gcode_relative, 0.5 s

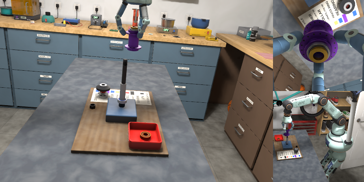R 578 190 1134, -1 0 -100, -59 81 0, 52, tips 0 -34 146, 30 17 146, -30 17 146. Base. Camera 606 -622 1271, 0 92 -40, 99 4 9

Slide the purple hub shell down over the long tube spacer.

G91 G1 X-14.0 Y-84.7 Z4.3 A0.0 B0.0 C0.0 S37.2
